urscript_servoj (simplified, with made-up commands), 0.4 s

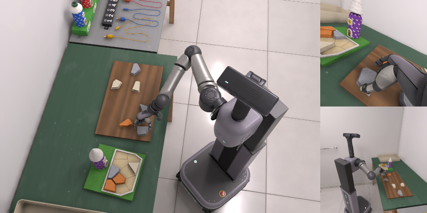R joints 87 118 70 139 -145 -40 98, 365 -331 964, 33 35 -87, 73 -68 1, 44, tips 12 1 104, 12 78 105, 5 36 62, -8 34 55. Torso joints 830. Base. Camera 700 300 2614, -26 -37 -89, -80 60 -1
servoj([1.5254, 2.0662, 1.2144, 2.4321, -2.5273, -0.6992, 1.7049])
rq_move(117)
set_thumb([0.012, 0.001, 0.104])
set_index([0.012, 0.078, 0.105])
set_middle([0.005, 0.036, 0.062])
set_ring([-0.008, 0.034, 0.055])
set_torso([0.830])
set_base([0.000, 0.000, 0.0000])

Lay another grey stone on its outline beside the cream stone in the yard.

servoj([1.5289, 2.0589, 1.2113, 2.4287, -2.5303, -0.7020, 1.7093])
rq_move(116)
set_middle([0.005, 0.037, 0.062])
set_base([0.000, 0.000, 0.0006])
